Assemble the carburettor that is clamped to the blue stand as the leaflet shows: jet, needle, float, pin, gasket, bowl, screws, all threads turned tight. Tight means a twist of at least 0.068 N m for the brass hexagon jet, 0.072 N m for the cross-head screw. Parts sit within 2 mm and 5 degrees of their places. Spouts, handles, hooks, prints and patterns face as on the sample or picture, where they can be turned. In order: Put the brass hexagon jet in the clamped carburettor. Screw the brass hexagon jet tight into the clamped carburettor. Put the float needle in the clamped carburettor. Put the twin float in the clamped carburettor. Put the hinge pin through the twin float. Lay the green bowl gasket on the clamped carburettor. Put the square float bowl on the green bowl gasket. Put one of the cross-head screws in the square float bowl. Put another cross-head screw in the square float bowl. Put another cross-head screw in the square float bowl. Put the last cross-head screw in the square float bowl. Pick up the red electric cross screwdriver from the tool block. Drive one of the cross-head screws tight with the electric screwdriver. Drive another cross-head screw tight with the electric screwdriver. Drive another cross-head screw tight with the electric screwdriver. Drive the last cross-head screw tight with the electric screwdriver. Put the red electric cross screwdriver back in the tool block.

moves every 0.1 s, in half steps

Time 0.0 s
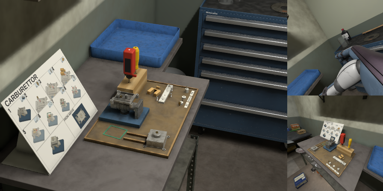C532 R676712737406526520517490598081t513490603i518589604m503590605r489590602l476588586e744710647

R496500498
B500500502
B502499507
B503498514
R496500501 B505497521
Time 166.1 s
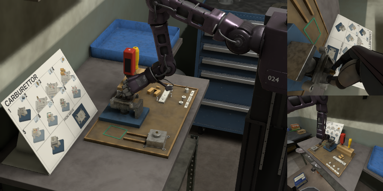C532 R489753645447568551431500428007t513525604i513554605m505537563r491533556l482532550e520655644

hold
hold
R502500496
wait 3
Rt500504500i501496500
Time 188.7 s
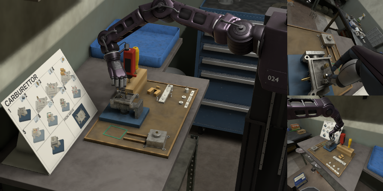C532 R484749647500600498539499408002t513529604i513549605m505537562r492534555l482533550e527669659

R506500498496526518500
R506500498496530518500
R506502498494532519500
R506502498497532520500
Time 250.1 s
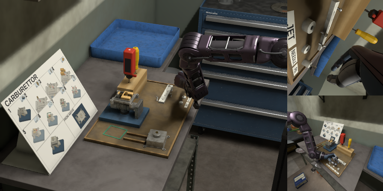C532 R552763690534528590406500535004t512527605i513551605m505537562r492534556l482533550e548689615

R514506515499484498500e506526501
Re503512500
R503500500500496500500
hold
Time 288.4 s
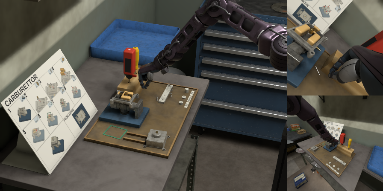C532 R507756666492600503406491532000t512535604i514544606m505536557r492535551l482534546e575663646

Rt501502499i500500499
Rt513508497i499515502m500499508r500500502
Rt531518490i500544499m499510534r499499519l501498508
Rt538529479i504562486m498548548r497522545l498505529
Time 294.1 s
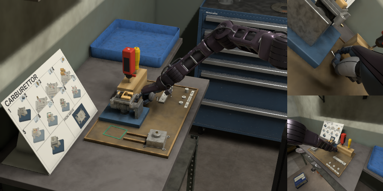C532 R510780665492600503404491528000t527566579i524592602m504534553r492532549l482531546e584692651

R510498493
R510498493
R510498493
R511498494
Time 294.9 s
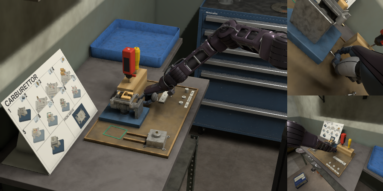C532 R513780664492600503404491528000t527566579i524592602m504534553r492532549l482531546e588692652

R500500497
hold
hold
hold
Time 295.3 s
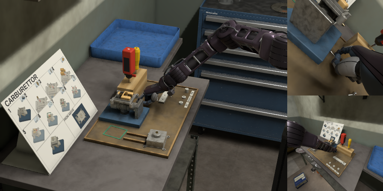C532 R513780664492600503404491528000t527566579i524592602m504534553r492532549l482531546e588692652

R502498496
R506498495
R508498494
R510498493
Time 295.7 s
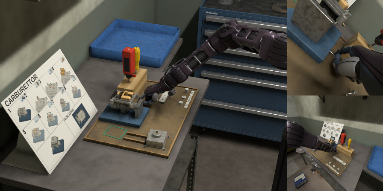C532 R513780664492600503404491528000t527566579i524592602m504534553r492532549l482531546e589692653

R511498492
R511498492
R510498493
R511498494
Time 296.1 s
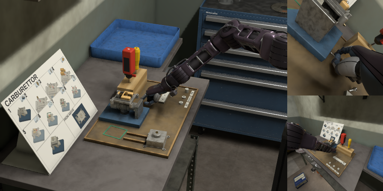C532 R515780663492600503404491528000t527566579i524592602m504534553r492532549l482531546e591693654

R511498494
R511498494
R511498494
R512498496
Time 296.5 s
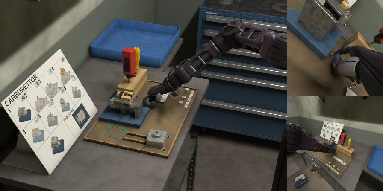C532 R517780662492600503404491528000t527566579i524592602m504534553r492532549l482531546e593693654

R512498496
R511500494
R509500496
R506500495
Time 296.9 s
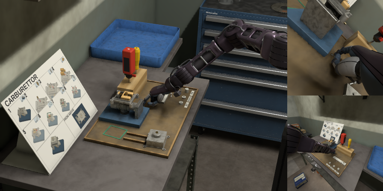C532 R519780662492600503404491528000t527566579i524592602m504534553r492532549l482531546e595693655

hold
R502498496
hold
hold
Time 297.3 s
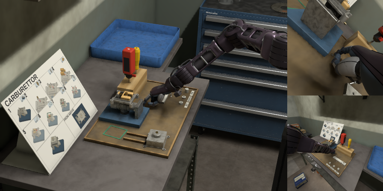C532 R519780662492600503404491528000t527566579i524592602m504534553r492532549l482531546e595693655

hold
hold
hold
hold
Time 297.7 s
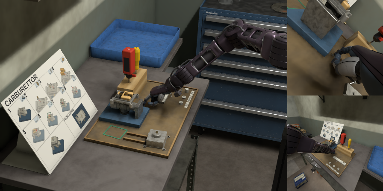C532 R519780662492600503404491528000t527566579i524592602m504534553r492532549l482531546e595693655

hold
hold
R503498498
R506498495
R510498493
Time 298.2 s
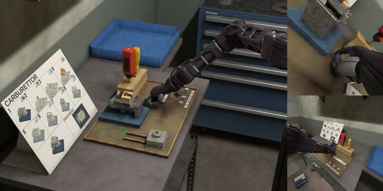C532 R519780662492600503404491528000t527566579i524592602m504534553r492532549l482531546e596693655

R513498490
R512498493
R512498496
R512498499
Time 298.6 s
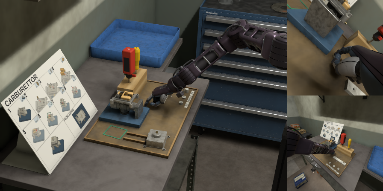C532 R521780661492600503404491528000t527566579i524592602m504534553r492532549l482531546e598693656

R513498500
R513500500
R514500502
R514500502e501492502
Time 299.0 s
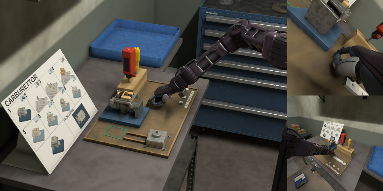C532 R524780662492600503404491528000t527566579i524592602m504534553r492532549l482531546e600693656

R512498503e497488502
R510498503e491488502
R510498503
R511498504
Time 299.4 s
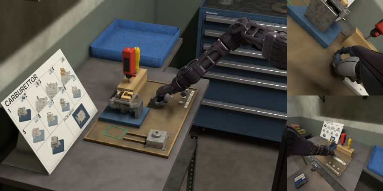C532 R525780662492600503404491528000t527566579i524592602m504534553r492532549l482531546e600691657

R512498506e498492501
R510498503
hold
R503500498
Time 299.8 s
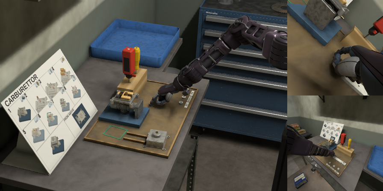C532 R527779664492600503404491528000t527566579i524592602m504534553r492532549l482531546e601690657

hold
hold
hold
hold
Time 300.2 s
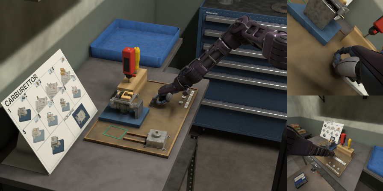C532 R527780664492600503404491528000t527566579i524592602m504534553r492532549l482531546e601690657

R499488496
R498476494
R499468496500508500500
R500466497500516500500
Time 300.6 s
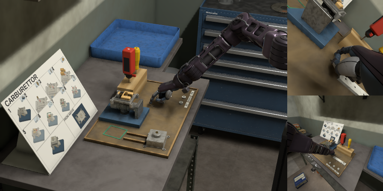C532 R527775664492600503405491531000t527566579i524592602m504534553r492532549l482531546e600687657

R503464500498528501500
R502464499498534501500e491470502
R500474500497538502500e483476498
R496486498498540504500e476488495
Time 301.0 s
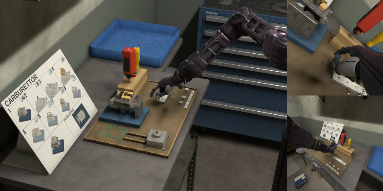C532 R527770664491600503414491551000t527566579i524592602m504534553r492532549l482531546e600681658

R494496499498540507500e475498494
R493500498498540507500e468500491
R493496498498540507500e471498492
R493496498496540508500
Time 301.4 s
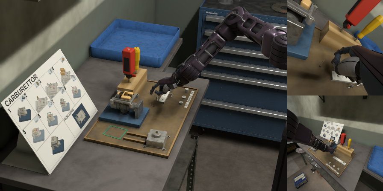C532 R525770664488599504432488572000t527566579i524592602m504534553r492532549l482531546e595681657

R495498496496540508500e480516493
R493498498498540507500
R493500498496540505500
R493498498496540505500
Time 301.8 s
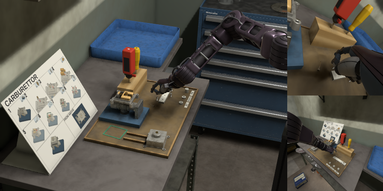C532 R524769664484599505454488588000t527566579i524592602m504534553r492532549l482531546e591684655

R495498496498540507500
R495498496498540507500
R493498498496540508500
R493498498496540508500e472512486
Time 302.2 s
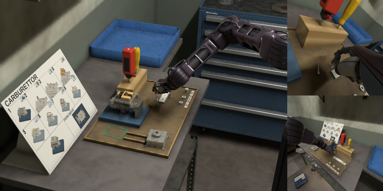C532 R522769664481598507480489597000t527566579i524592602m504534553r492532549l482531546e589688654

R494498499498540507500e465502484
R493498498496540505500
R493498498496540505500e467504482
R493498498498540507500e459498478
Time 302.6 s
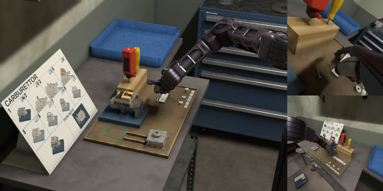C532 R521769665480597510508491599000t527566579i524592602m504534553r492532549l482531546e583689651

R496498498498540507500e459492478
R493498498498540507500e463494478
R493498498496540505500e458492474
R493498498496540505500e460492473
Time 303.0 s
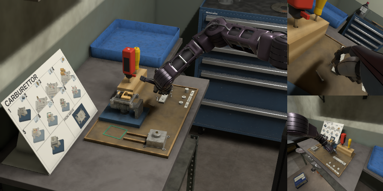C532 R520769665478597514531493595000t527566579i524592602m504534553r492532549l482531546e575688647

R493498498498540507500e462496473
R493498498498540507500e464498472
R495498496498536507500e468498474
R495496496496534505500e471496474
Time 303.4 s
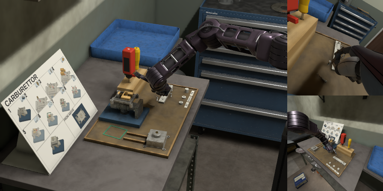C532 R518769665478596518557498582000t527566579i524592602m504534553r492532549l482531546e568687642

R496498498496528505500
R496498498498520504500e481498482
R500498497
hold
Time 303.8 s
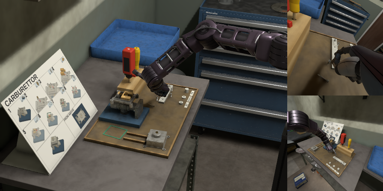C532 R517769665478596519566500575000t527566579i524592602m504534553r492532549l482531546e565686639

hold
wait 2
Rt500494507i498500500m500500501
Rt498478519i495499501m500500503r500500501
Rt492447527i492497502m501501506r500500502l500500501
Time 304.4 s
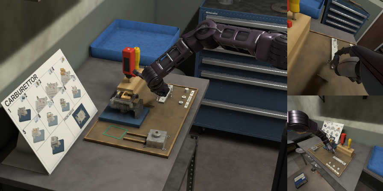C532 R517769665478596519566500575000t527560586i522592602m504534554r492532549l482531546e565686639

Rt489436519i493495503m501501506r500501504l501500501
Rt488446506i494497501l501501503
Rt491470498i496499500m500502504
Rt495485496r500500501
